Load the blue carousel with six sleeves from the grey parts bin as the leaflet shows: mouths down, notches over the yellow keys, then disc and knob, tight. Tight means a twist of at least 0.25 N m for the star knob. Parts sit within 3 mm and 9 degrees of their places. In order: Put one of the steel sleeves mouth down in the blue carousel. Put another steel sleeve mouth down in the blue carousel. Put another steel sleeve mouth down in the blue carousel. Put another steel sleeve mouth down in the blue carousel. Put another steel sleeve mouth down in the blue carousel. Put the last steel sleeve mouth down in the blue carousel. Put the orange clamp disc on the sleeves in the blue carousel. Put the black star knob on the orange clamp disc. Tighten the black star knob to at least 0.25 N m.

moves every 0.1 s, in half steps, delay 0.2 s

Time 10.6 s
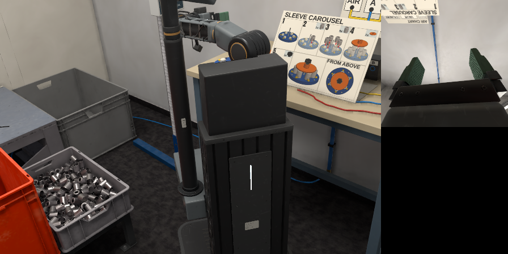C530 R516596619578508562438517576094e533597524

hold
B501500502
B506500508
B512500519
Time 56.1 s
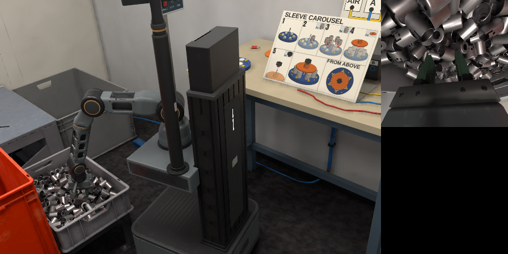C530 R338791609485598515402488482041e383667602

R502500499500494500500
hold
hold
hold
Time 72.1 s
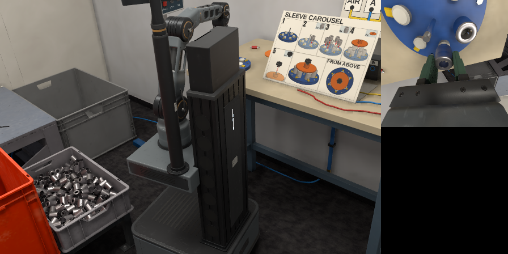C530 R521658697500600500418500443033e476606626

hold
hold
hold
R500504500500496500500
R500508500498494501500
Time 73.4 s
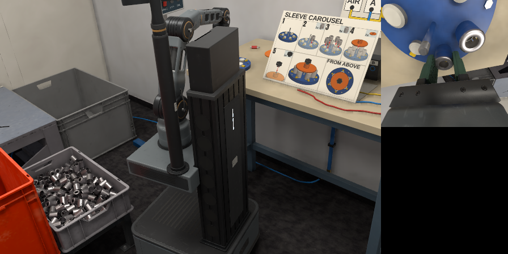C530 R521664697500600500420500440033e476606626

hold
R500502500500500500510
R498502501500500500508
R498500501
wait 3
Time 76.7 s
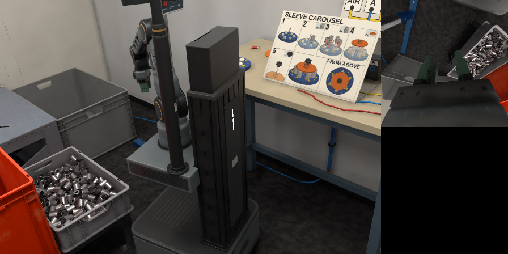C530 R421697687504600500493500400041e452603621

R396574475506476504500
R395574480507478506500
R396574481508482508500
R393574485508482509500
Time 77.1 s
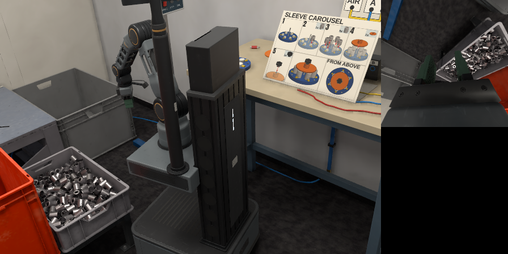C530 R401711681503600503509503400041e440608628

R395574484507482510500
R396576481507484510500
R399578478507486512500
R402580475506486513500
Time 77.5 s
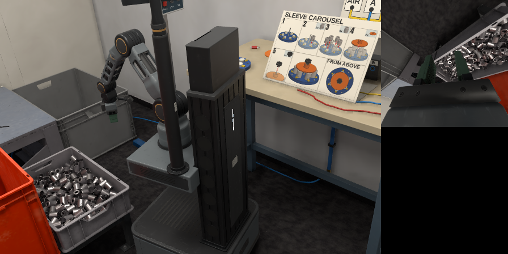C530 R375730677496599509524510404041e424618634

R402582470506486513500
R406584464506486513500
R410588458506486513500
R416588456504486515500
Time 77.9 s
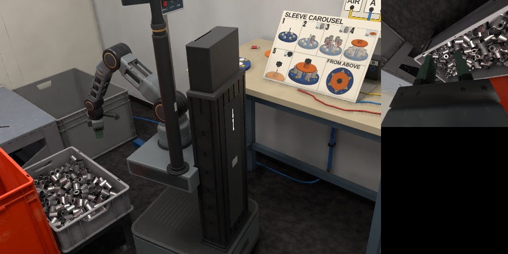C530 R353747670487598513534517407041e408632636

R421588453504486515500
R427588453504488514500
R440586456503490512500
R451582462500490511500
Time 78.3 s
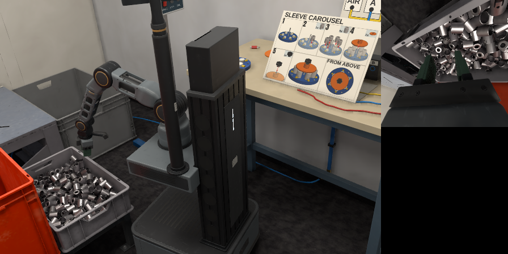C530 R334767660476596514541523412041e395650633

R465572474499492509500
R477562486501496506500
R484552498502498504500
R491542504
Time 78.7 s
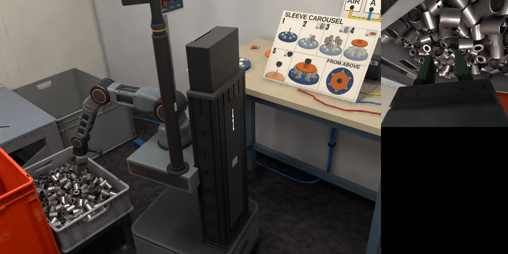C530 R325784653469594513545527415041e388667629

R498522505
hold
hold
hold
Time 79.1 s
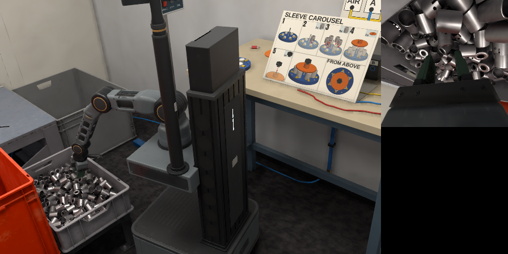C530 R323791653468594513546528415041e387677629

R499512503500498500500
R497522503502496499500
R498528505502494499500
R498528505502494499500
R498530505501494497500
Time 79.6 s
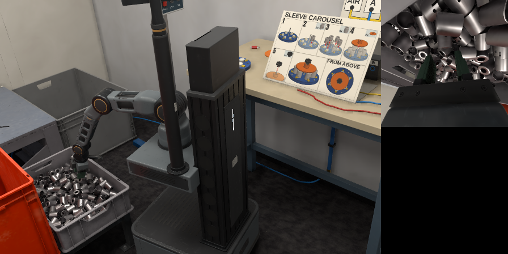C530 R323793654468594513547528416041e387680629

R496530506
R497526508
R498524505
R497520503
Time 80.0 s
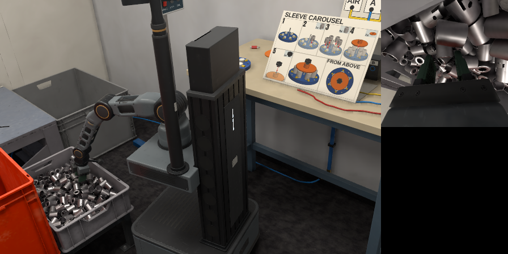C530 R322800655469594513551528418041e388688630

R497514503
R499506503
hold
hold
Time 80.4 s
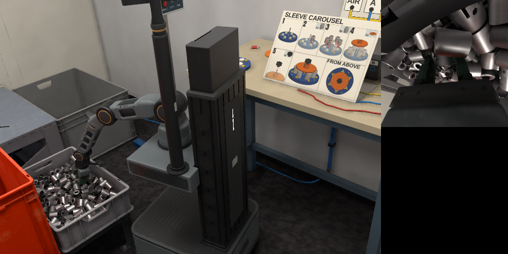C530 R321804656469594513551528418041e389694630

R501506502
R499508503
R499506503
hold
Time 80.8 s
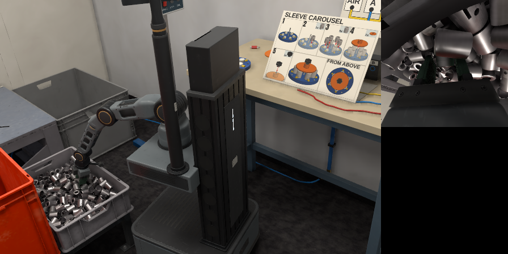C530 R321805656469594513551528418041e389695630

hold
R501504502501500502460
hold
hold
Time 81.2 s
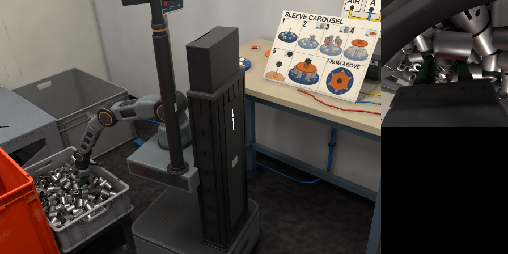C530 R321805656469594512551527418041e389695630

hold
hold
hold
hold
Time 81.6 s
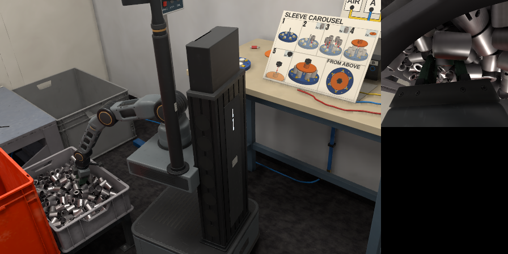C530 R321805656468594512551528418034e389695630

R502496499
R503488497
R502478495
R503470492
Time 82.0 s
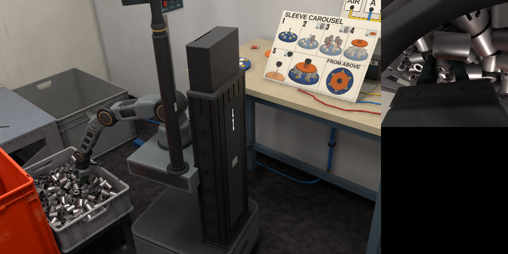C530 R321805656468594513551528418033e389694630

R505462491
R507458491
R506460489
R504462489
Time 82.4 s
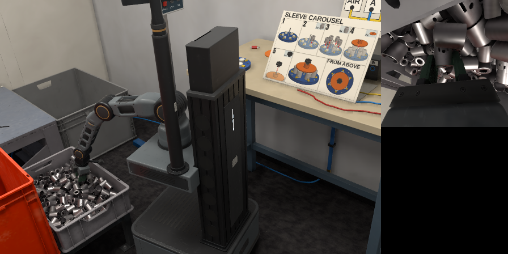C530 R322799655468594513550528418033e388686630

R505466491
R504472494
R503486497
hold
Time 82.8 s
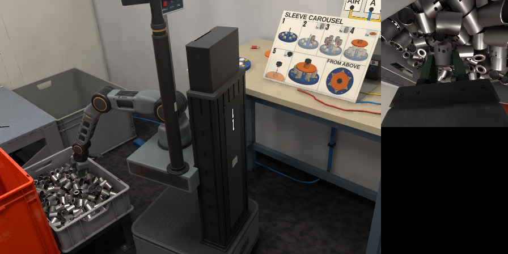C530 R323790653468594513550528418033e387676629

R500500500
hold
R500496500
R500482500
R501466502
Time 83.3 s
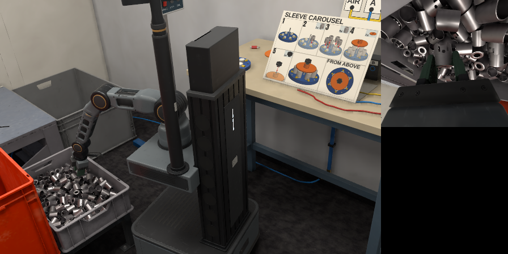C530 R324788652468594513551528418033e387674629

R504450509501496497500
R507438517505492496500
R513426529507488495500
R523420543508484492500
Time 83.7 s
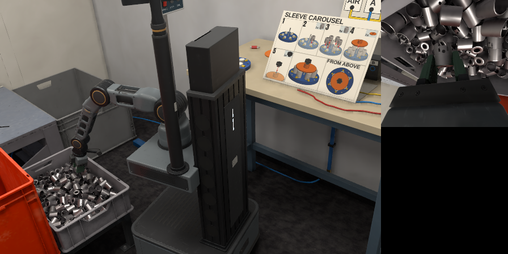C530 R324782653469594513552528419033e388667629

R536410554510480487500
R546406561513474484500
R558408564514470481500
R568412567513470479500
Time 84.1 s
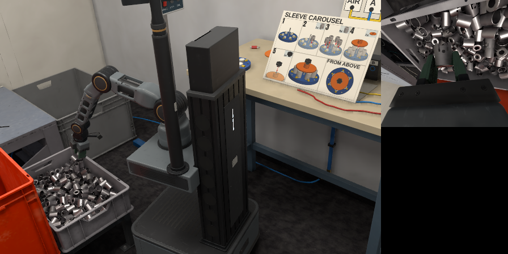C530 R328766660471595515561530426033e394652632

R576416565510470478500
R585420561509468476500
R592424556509468475500
R595428555508468473500
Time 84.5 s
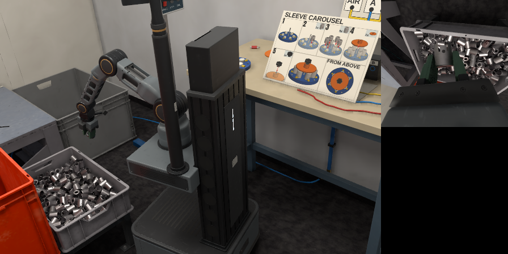C530 R344744676483597519581525448033e405636636

R602430550505468472500
R604434545503468471500
R607434541500468470500
R610436538497468468500
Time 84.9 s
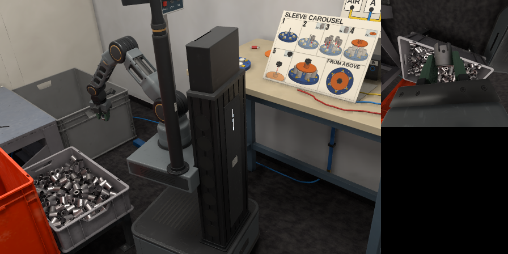C530 R366727687496598521595510471033e418624637

R613438534496468469500
R616438531495468467500
R616438526492468466500
R615438525488468466500
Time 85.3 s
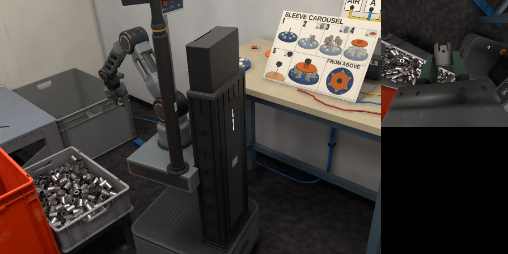C530 R390713695513597521599488495033e430615635

R616436522484468468500
R617434519481470467500
R616432516479472467500
R613432515478474468500
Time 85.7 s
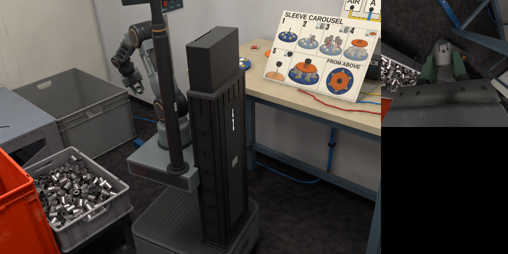C530 R416699700531593518591466522033e441609631

R615430509473474468500
R613428506468476470500
R612426502464480472500
R612426498462482473500
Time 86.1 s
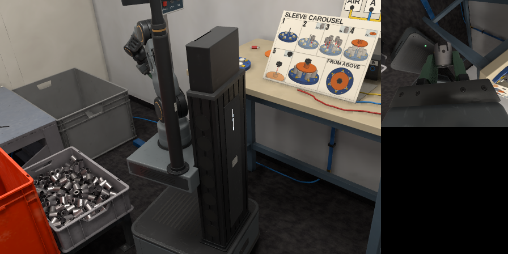C530 R442684703549586510574452547033e449606628

R612424491457484475500
R610424483454486479500
R610430477449490483500
R603438471446494486500
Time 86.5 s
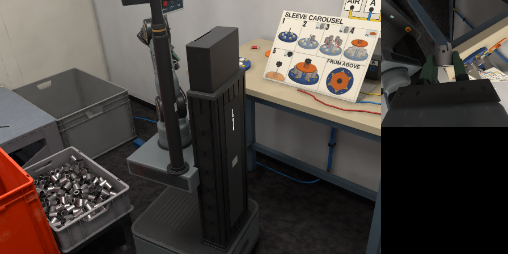C530 R466668702564577494557458570033e455605626

R590458470449498492500
R574480470453500496500
R551512478464500498500
R531538487478500499500
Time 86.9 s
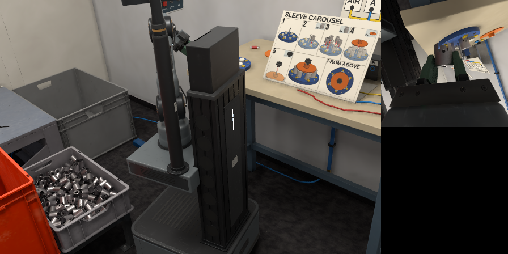C530 R488655695571564470551484585033e459605628

R515542496488500498500
R504534500
R500520500
hold
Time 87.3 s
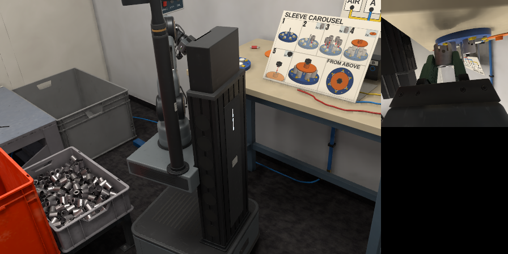C530 R497660692571556458551500586033e461607632

hold
hold
R500506500
R500512500
R500514500
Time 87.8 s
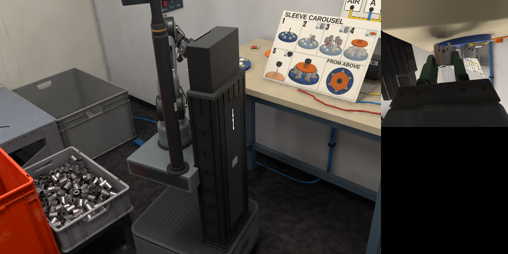C530 R497663692571556458551500586033e461607633

R500514500
R500512500
R498510501
R500512500
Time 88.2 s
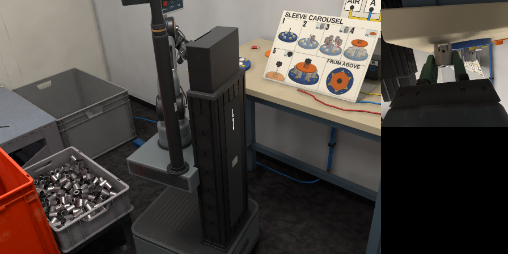C530 R497665691572556458551500586033e461607633

hold
R500512500
hold
R500510500499500503517
R500506500
R498502501
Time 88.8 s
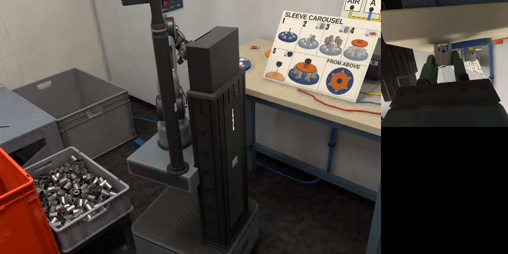C530 R496665692572555458551500586033e461607634

hold
R500498500503500501500
hold
hold
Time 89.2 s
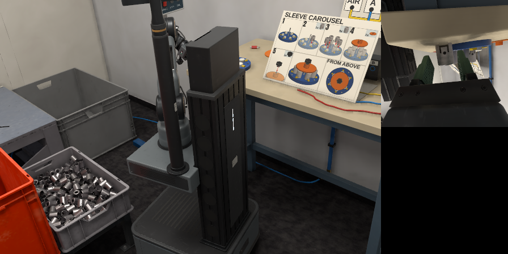C530 R496666692571556458551501586050e461608634

hold
R500500500501500502500
R500500500504500509500
R500498500511500519500
R500498500517500530500
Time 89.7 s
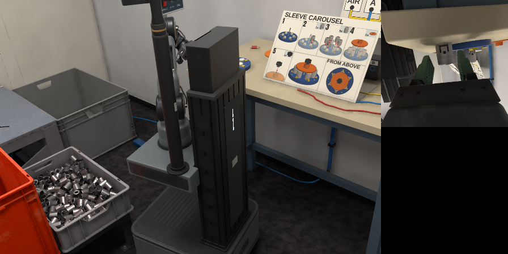C530 R496666692571557458551500586050e461607633

R502500499522500536500
R502502499525500544500
R500502500528500549500
R498504501528500551500
